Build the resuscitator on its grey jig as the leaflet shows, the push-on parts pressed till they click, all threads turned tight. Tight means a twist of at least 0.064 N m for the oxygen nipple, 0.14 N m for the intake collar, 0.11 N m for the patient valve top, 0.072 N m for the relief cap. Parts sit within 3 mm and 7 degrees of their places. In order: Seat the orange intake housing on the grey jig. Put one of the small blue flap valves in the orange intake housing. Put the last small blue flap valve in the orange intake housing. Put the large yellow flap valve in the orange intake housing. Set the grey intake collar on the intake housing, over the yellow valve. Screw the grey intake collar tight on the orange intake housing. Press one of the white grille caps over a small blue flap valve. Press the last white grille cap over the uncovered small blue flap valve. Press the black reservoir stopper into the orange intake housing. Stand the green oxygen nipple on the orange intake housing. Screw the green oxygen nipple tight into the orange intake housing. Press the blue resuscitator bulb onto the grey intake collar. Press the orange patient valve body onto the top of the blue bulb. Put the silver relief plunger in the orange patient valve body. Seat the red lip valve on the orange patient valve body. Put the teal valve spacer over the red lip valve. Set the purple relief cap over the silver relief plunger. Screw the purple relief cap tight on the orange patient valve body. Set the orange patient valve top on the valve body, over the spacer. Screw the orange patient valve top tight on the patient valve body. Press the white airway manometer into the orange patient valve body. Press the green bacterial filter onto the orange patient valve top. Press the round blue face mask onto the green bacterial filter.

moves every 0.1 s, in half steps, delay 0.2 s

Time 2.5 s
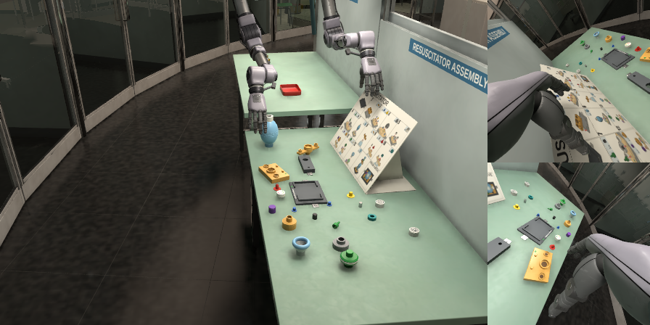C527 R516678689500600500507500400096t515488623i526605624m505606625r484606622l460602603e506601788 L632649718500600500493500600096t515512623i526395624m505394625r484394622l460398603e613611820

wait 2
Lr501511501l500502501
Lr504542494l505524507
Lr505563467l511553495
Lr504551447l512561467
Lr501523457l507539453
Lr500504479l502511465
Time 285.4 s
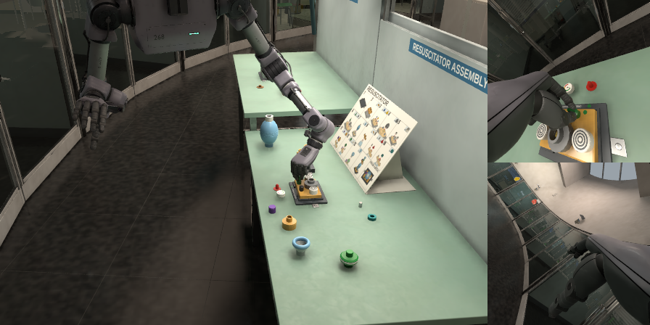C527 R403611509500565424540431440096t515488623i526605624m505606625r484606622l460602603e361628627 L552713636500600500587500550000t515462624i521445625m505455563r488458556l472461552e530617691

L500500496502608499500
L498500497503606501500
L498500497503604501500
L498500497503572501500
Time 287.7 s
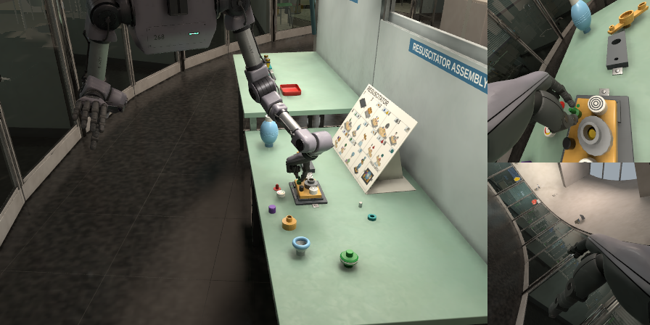C527 R403611509500566424540431440096t515488623i526605624m505606625r484606622l460602603e361628627 L552712635500600500568500427005t515468624i522439625m505457569r489459561l473462556e516629665

L500476500
L500486500
hold
hold
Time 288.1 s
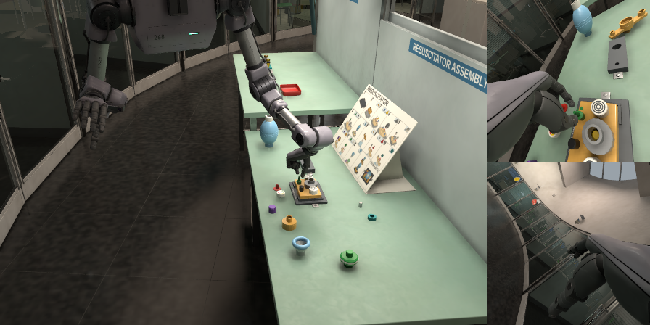C527 R403611509500566424540431440096t515488623i526605624m505606625r484606622l460602603e361628627 L552707635500600500568500427006t515469624i522439625m505457574r489460566l473463559e517629668

hold
Lt500503501i500495502m500500503
Lt499514502i502482503m500497518
Lt499529502i503468502m500482539
Lt500537499i504464498m500449546
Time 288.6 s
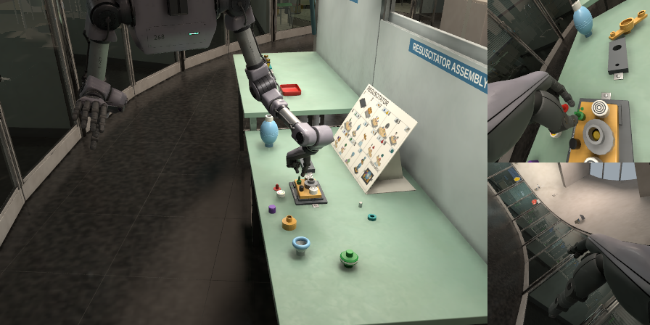C527 R403611509500566424540431440096t515488623i526605624m505606625r484606622l460602603e361628627 L552707635500600500568500427009t515471625i522436627m505457576r489460566l473463559e517629668

Lt501530497i503474496m500446533
Lm500459511
Lm500479500
hold
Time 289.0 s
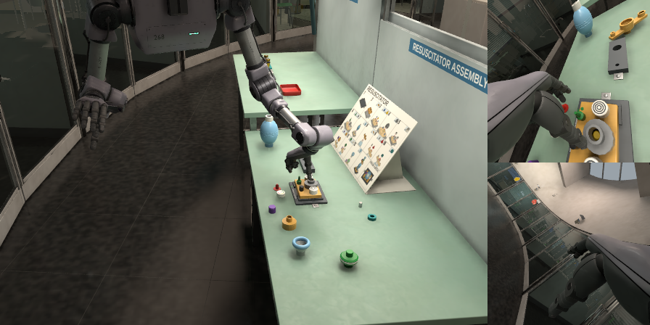C527 R403611509500566424540431440096t515488623i526605624m505606625r484606622l460602603e361628627 L552707635500600500568500427091t515508624i526397625m505407626r489460566l473463559e517629668

hold
L501500502t500493501i499505501m500504500
L503500505t500490501i499509501m500509500
L503500505500498500500t500487501i499511501m500512500
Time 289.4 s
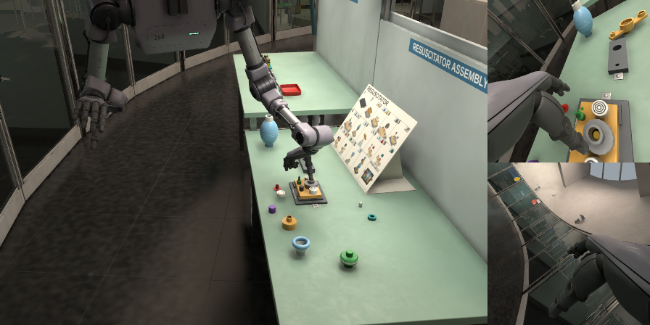C527 R403611509500566424540431440096t515488623i526605624m505606625r484606622l460602603e361628627 L552707635500600500568500427096t515512623i526395624m505394625r489460566l473463559e517629668

Lt500489500i499510500m500511500
L500500500500498500500t500489500i499510500m500511500
L500500500500496500500t500489500i499511500m500511500
L500500500500486500500t500489500i499511500m500511500
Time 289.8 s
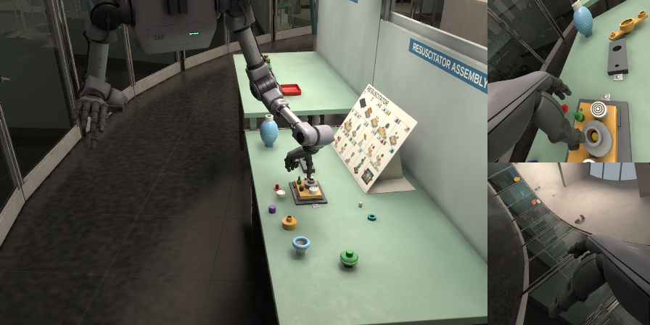C527 R403611509500566424540431440096t515488623i526605624m505606625r484606622l460602603e361628627 L552707636500600500569500428074t515497624i525408626m505407625r489460566l473463559e517628669

L500500500500472500500t500488500i499511500m500511500
L500500500500442500500t500489500i499511500m500511500
L500500500500414500500t500490500i499511500m500511500
L501498502498406501500t500491500i499506500m500510500
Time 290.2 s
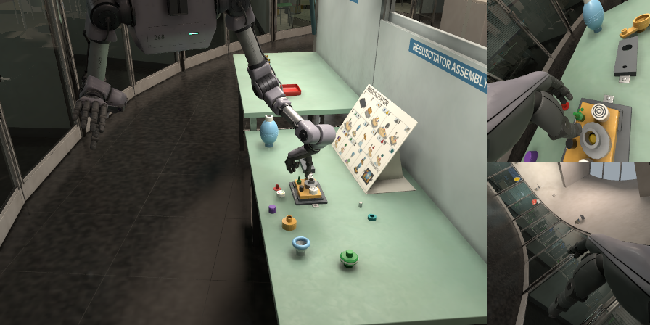C527 R403611509500565424540431440096t515488623i526605624m505606625r484606622l460602603e361628627 L552707636500600500580500440046t515483624i523422626m505421625r489460566l473463559e519628670

L498498501498406501500t500498500i499506500m500505500
L497500499498404501500t500497500m500504500
L499500498498404501500t500498499i500504499m500502499
L500498500497400499500t500493499i500505499m500504499r500500498l500499499
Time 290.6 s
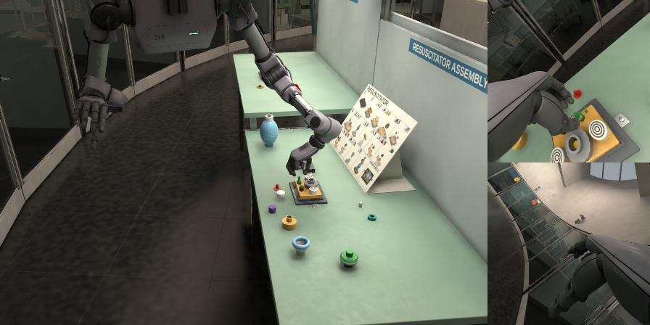C527 R403611509500566424540431440096t515488623i526605624m505606625r484606622l460602603e361628627 L552707636500600501600500507028t515475624i522432626m505432625r489460566l473463559e529621683

L500500500497400499500t499499500i500500499m500501500r500500501l500500501
L497500499497398499500t500498500i500501500m500501500r500500501l500500501
L499500498497396499500t500502501i500498501m500499501
L500500500497404499500
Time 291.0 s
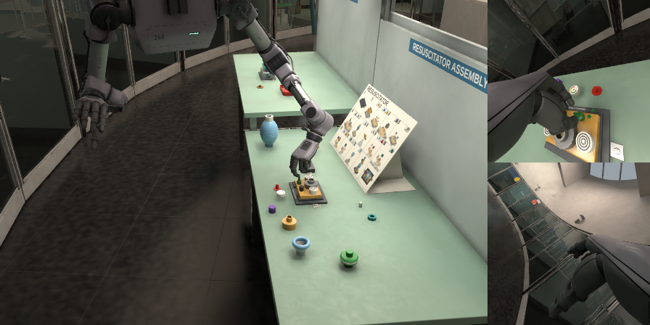C527 R403611509500566425540431440096t515488623i526605624m505606625r484606622l460602603e361628627 L552707636500600501568499574021t515471624i522435625m505435625r489460565l473462559e532612700

L499500498499412498500i500499500
L498508497499436498500
L498522497496472498500
L501532497
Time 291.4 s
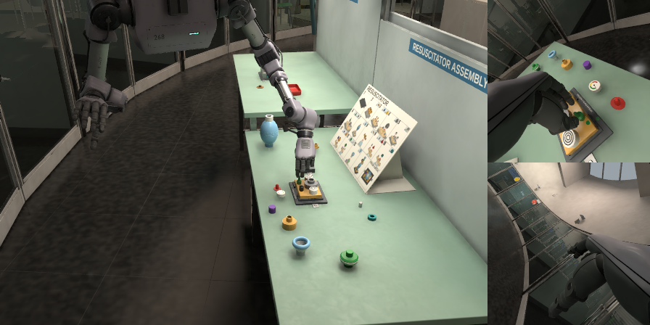C527 R403611509500566424540431440096t515488623i526605624m505606625r484606622l460602603e361628627 L552707636499600501505499600024t515473625i522434625m505434626r489460566l473462560e523608712

L500534500
L498528501
L500522500
L502514499
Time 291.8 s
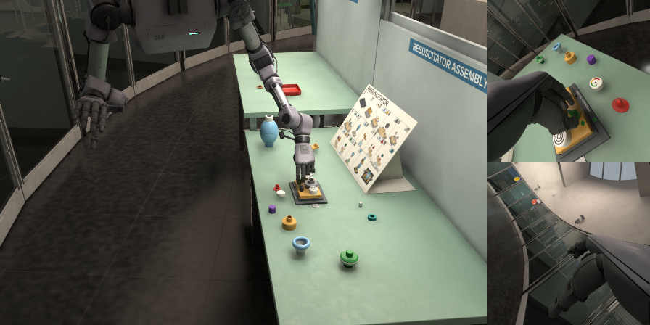C527 R403611509500565424540431440096t515488623i526605624m505606625r484606622l460602603e361628627 L552714635500600500498500600024t515473625i522434625m505434626r489460566l473462560e517613710

hold
hold
L500500500t500498500m500501500
Lt500495500i500503500m500505500
Lt500494500i500504500m500506500
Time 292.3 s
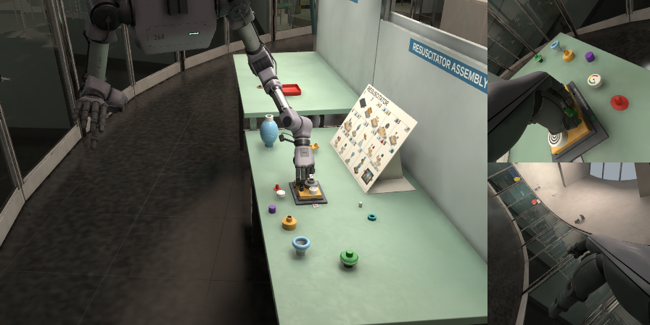C527 R403611509500566424540431440096t515488623i526605624m505606625r484606622l460602603e361628627 L552716635500600500498500600024t515473625i522434625m505434626r489460566l473462560e516615708

Lt500494499i500504500m500506499
L500500500t500500499i500504500m500506499
Li500504500m500505500
Li500504500m500499500
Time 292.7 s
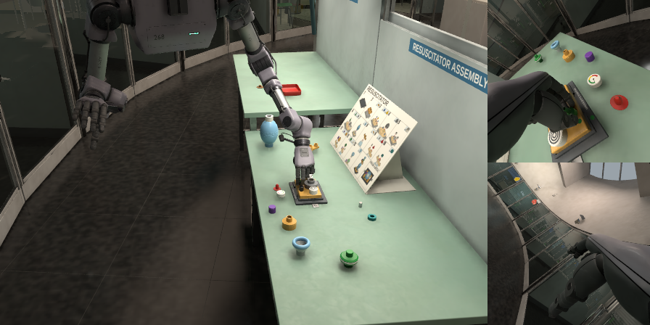C527 R403611509500566424540431440096t515488623i526605624m505606625r484606622l460602603e361628627 L552716636500600500498500600015t515469625i522437625m505440625r489460566l473462560e516615708

Li500505500m500499500
Li500505500
Lt500493499i500503499m500505499r500500499l500500499
Lt501485496i500506497m500508497r500500497l500500497
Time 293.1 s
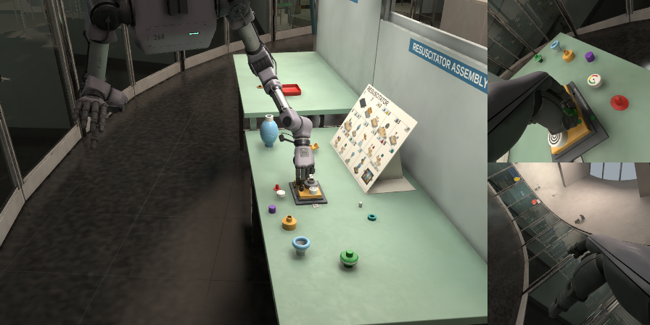C527 R403611509500566424540431440096t515488623i526605624m505606625r484606622l460602603e361628627 L552716635500600500498500600014t515471624i521441626m505441625r489460566l473462560e516615708

Lt502480494i499508496m500510496
Lt503478492i499510496m500510495r500500497
Lt503478492i499511496m500511495r500500497l500500498
Lt503477492i499512496m500512495l500500498
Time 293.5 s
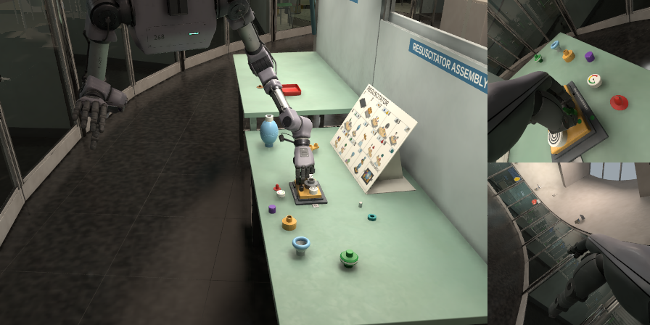C527 R403611509500566424540431440096t515488623i526605624m505606625r484606622l460602603e361628627 L552716635500600500498500600010t515468624i521442625m505443625r489460564l473462557e516615708

Lr500500497l500500498
Lr500500497l500500498
hold
L501500502501520502500m500511494r500499497l500499498
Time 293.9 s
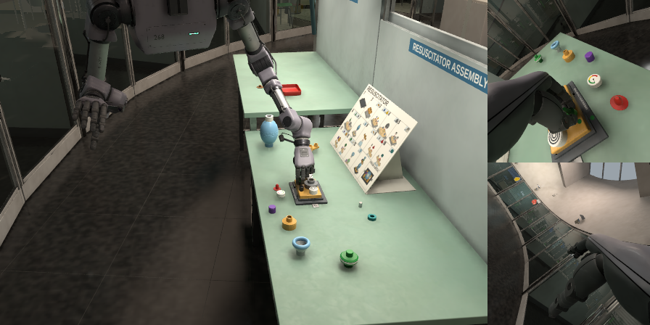C527 R403611509500566424540431440096t515488623i526605624m505606625r484606622l460602603e361628627 L552716635500600500499500600010t515468624i521443625m505444625r489460561l473462555e516615708

L501500502501552502500
L500498500500552500500
L500498500500526500500t501474489i499513494m500512493r500498499l500499498
Lt501471488i499515493m500513493
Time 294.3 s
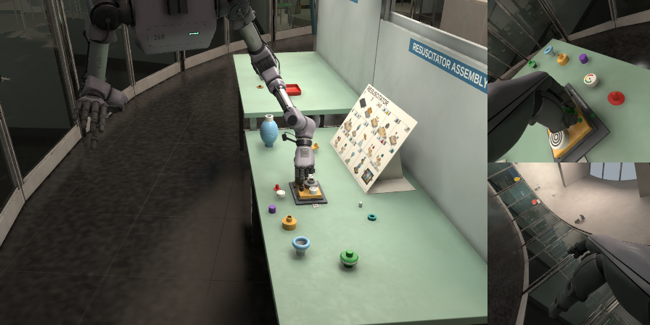C527 R403611509500565424540431440096t515488623i526605624m505606625r484606622l460602603e361628627 L552716635500600500517500599009t516468624i521443625m505444625r488459557l473462553e521614706

Lt500475490i499514494m500512494
Lt501471487i499516493m500514492l500499499
L498500501500522500500t501469486i499517493m500515492
L498500501500554500500
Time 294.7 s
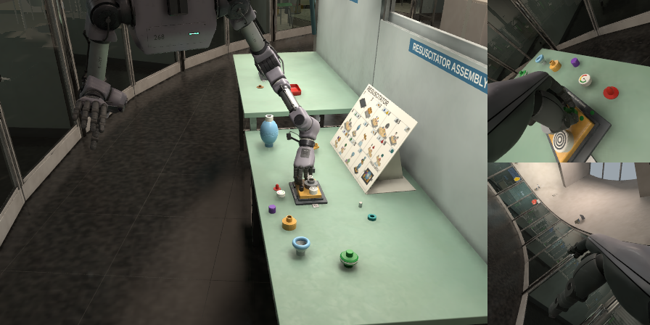C527 R403611509500566424540431440096t515488623i526605624m505606625r484606622l460602603e361628627 L552716635500600500528500596009t517467624i521443625m505445625r488457556l472461551e523614704

L498498501500552500500t500469486
L498498501501526502500t498477491i499513495m500511495
Lt498475490i499514494m500511494
Lt499472488i499516494m500513493
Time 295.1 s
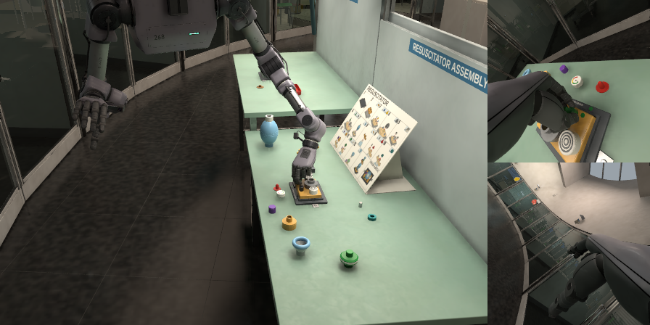C527 R403611509500565424540431440096t515488623i526605624m505606625r484606622l460602603e361628627 L552716636500600499554501584008t518467624i521442625m505445625r488457556l472460550e526615700

Lt499469486i499517493m500515492
L498500501502522499500
L498500501502554499500
L499498503501552502500
L499498503501526502500
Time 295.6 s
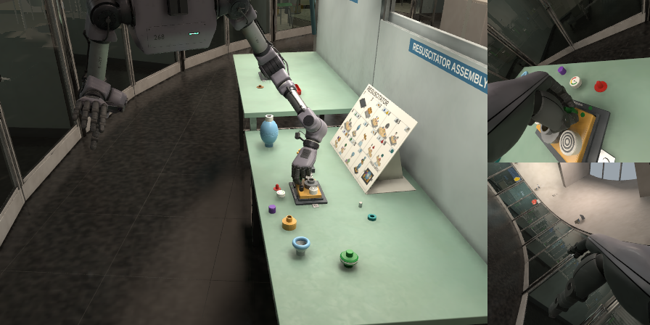C527 R403611509500566424540431440096t515488623i526605624m505606625r484606622l460602603e361628627 L552716636500600500561500580008t517467624i521442625m505445625r488457556l472460550e527616698

Lt495470486i499518492m500513492
hold
Lt496471487m500512493
Lt496486495i499509497m500506497
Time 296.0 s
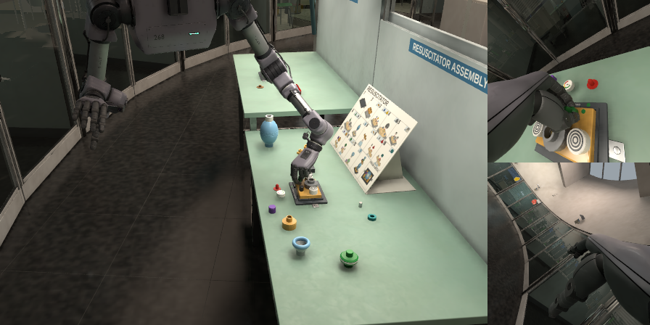C527 R403611509500565424540431440096t515488623i526605624m505606625r484606622l460602603e361628627 L552716635500600499577501563009t521467624i522441626m505446625r488457556l472460550e529618692

Lt500501500i500500501m500501500
Li500499500m500499500
hold
L498500504t499500499i500499499m500499499
Lt499501500i500499500m500498500
Lt499505500i501495500m500494500r500500501l500500501
Lt497508500i501492500m500487499r500501505l500501504
Lt496506500i501494500m500487499r500503506
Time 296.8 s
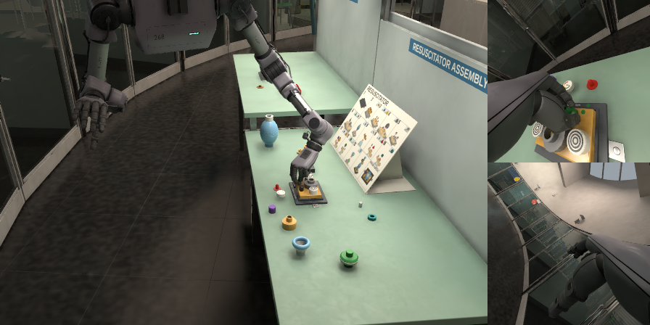C527 R403611509500565424540431440096t515488623i526605624m505606625r484606622l460602603e361628627 L552716636500600500578501563014t520470624i522439626m505443625r488457556l472460550e528618692

Lt496502500m500493500r500502507l500501504
Lt497498501m500500501r500501505l500501505
hold
L502498499r500500502l500501503
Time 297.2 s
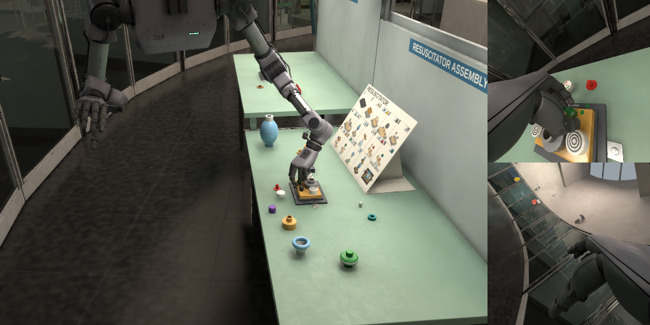C527 R403611509500566424540431440096t515488623i526605624m505606625r484606622l460602603e361628627 L552716636500600500578500563030t517476624i522432626m505430625r489460562l473461554e528617692

L500494500t500499500l500501502
L500486500
L500478500
L500476500
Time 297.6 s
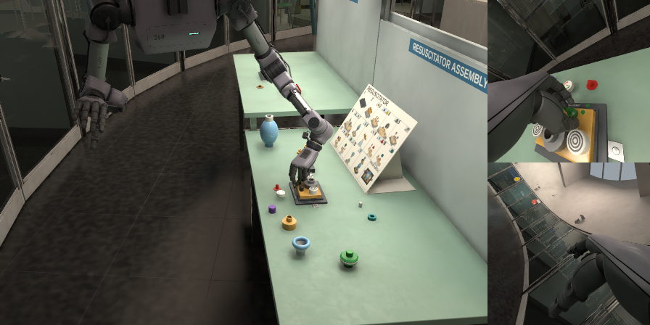C527 R403611509500566424540431440096t515488623i526605624m505606625r484606622l460602603e361628627 L552716636500600500578500563027t515474625i522432626m505432626r489460566l473462559e529617693

L500476500
L500484500
L500494500
hold
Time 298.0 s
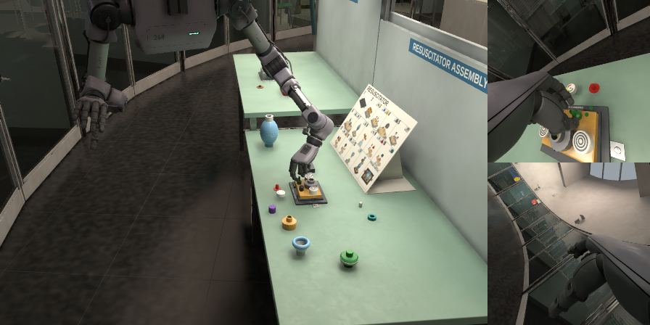C527 R403611509500566424540431440096t515488623i526605624m505606625r484606622l460602603e361628627 L552711636500600500578500563026t515474625i522432626m505432626r489460566l473463560e530614697

hold
L499494506500506500500t500501500i500499500m500499500
L498488511500514500500t500505500i500496500m500496500
L498484515500520500500t500508500i501493500m500492500
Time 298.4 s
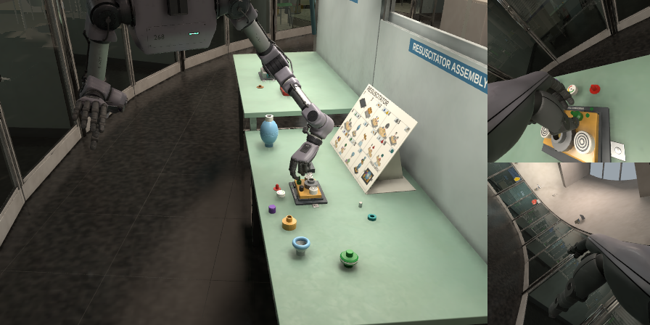C527 R403611509500566424540431440096t515488623i526605624m505606625r484606622l460602603e361628627 L552710636500600500578500563026t515474625i522432626m505432626r489460566l473463560e531614697

L495480518500526500500t500510500i501490500m500490500
L494478520500530500500t500510500i501490500m500490500
L493474523500534500500
L494472525500536500500
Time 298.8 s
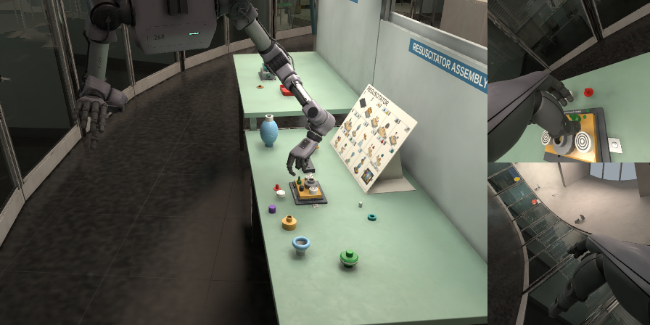C527 R403611509500566424540431440096t515488623i526605624m505606625r484606622l460602603e361628627 L551706639500600500587500549044t515482625i523424626m505423626r489460566l473463560e532612699

L494472525501536502500
L494472525501536502500
L494474525500536500500
L494474525500536500500
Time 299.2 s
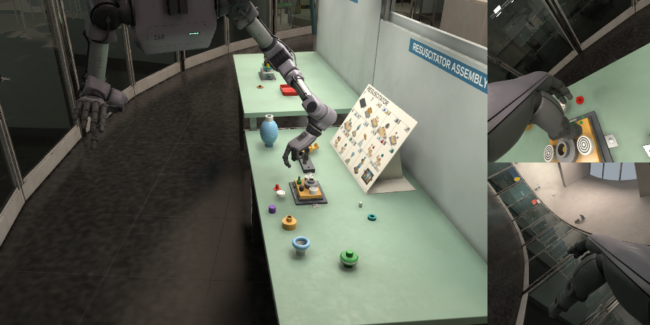C527 R403611509500566424540431440096t515488623i526605624m505606625r484606622l460602603e361628627 L550700645500600500597500523054t515487625i524419626m505419626r489460566l473463560e535608702

L494474525500536500500
L494472525502536499500
L493472526503536501500
L493474523501534502500
